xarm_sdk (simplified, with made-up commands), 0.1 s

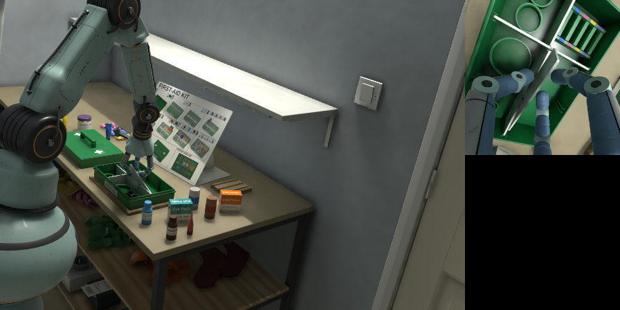R 378 203 76, 8 27 -96, 100 -2 7, 26, tips 0 -21 147, 18 10 146, -18 10 146. Base. Camera -371 -1101 779, 62 69 -38, 77 -62 14
arm.set_servo_cartesian([378.0, 203.3, 76.3, 175.6, -15.5, 90.2])
arm.set_gripper_position(153)
arm.move_thumb(0.0, -21.0, 146.9)
arm.move_index(17.9, 10.1, 146.3)
arm.move_middle(-18.0, 10.2, 146.3)
base.move(0.0, 0.0, 0.0)

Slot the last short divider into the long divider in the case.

arm.set_servo_cartesian([378.6, 204.1, 74.3, 175.6, -15.5, 90.2])
arm.set_gripper_position(156)
arm.move_thumb(0.0, -21.3, 146.0)
arm.move_index(18.4, 10.2, 146.3)
arm.move_middle(-18.4, 10.4, 146.3)
base.move(0.0, -0.1, 0.0)
